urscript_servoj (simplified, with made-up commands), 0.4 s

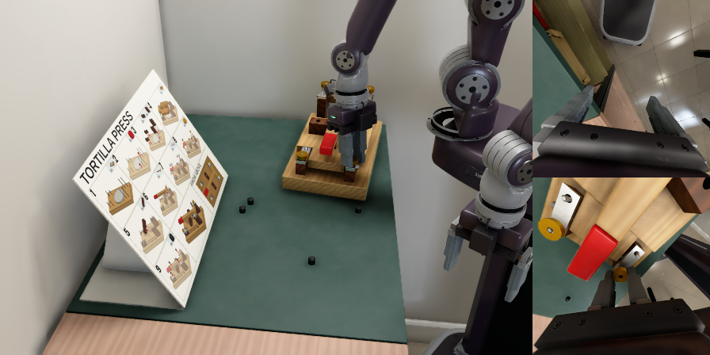R joints 56 -5 38 126 15 28 -147, 197 -348 955, 4 15 -99, -97 23 0, 24. L joints -31 10 35 103 0 32 31, 350 14 954, 0 0 -100, 0 100 0, 94. Torso joints 721. Base. Camera 1078 224 1602, -60 -57 -56, -68 73 -1
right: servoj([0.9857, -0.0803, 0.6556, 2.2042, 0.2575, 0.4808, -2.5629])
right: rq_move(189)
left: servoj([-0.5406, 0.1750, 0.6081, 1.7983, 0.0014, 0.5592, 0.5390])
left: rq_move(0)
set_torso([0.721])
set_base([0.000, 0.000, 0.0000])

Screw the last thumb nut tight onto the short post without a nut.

right: servoj([0.9858, -0.0710, 0.6657, 2.1994, 0.2628, 0.4658, -2.5689])
right: rq_move(254)
left: servoj([-0.5409, 0.1759, 0.6076, 1.7978, 0.0011, 0.5600, 0.5397])
set_base([0.000, 0.000, -0.0002])
